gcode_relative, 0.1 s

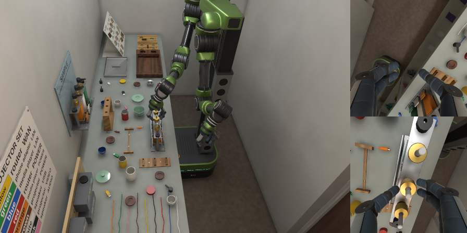R 368 398 166, -6 -3 -100, -94 -33 6, 35, tips 0 -28 145, 12 24 146, -12 24 146. L 118 657 218, 0 0 -100, 91 42 0, 42, tips 0 30 146, 12 -29 146, -12 -29 147. Base. Camera 455 1545 1288, -13 -71 -69, -99 11 7

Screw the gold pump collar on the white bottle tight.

T1 G91 G1 X0.0 Y0.0 Z0.0 A0.1 B0.0 C6.0 S27.4
T1 M100 (thumb) 0.0 2.5 0.0
T1 M100 (index) 0.0 -3.0 0.0
T1 M100 (middle) 0.0 -3.0 0.0
T2 G91 G1 X0.0 Y0.0 Z0.0 A0.0 B0.0 C0.0 S41.5
